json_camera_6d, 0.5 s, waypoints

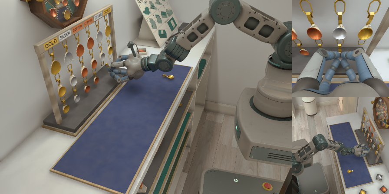R -145 -118 1141, -86 11 49, 50 21 84, 11, tips 0 -16 156, 15 0 155, 0 14 155, -15 0 156. Base. Camera 631, -2 -82 -57
{"arm": {"position": [-0.145, -0.118, 1.141], "rotation": [0.016, -0.971, 0.237, 0.503, 0.212, 0.838], "gripper": 0.011, "thumb": [0.000, -0.016, 0.156], "index": [0.015, 0.000, 0.155], "middle": [0.000, 0.014, 0.155], "ring": [-0.015, 0.000, 0.156]}, "base": [0.000, 0.000, 0.000]}

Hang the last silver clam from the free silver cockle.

{"arm": {"position": [-0.153, -0.122, 1.142], "rotation": [0.024, -0.967, 0.254, 0.496, 0.233, 0.837], "gripper": 0.000, "thumb": [0.000, -0.011, 0.154], "index": [0.009, 0.000, 0.152], "middle": [0.000, 0.008, 0.152], "ring": [-0.007, 0.000, 0.152]}, "base": [0.000, 0.000, 0.000]}
